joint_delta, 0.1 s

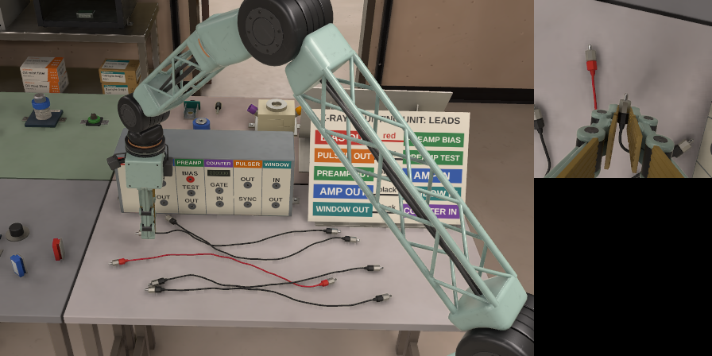R joints 37 44 90 3 43 -43, 734 -504 66, 6 1 -100, 8 -100 0, 13. Torso joints 33. Camera 437 689 1087, 0 -81 -58, -100 -2 2

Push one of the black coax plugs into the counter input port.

R514486527485486685487
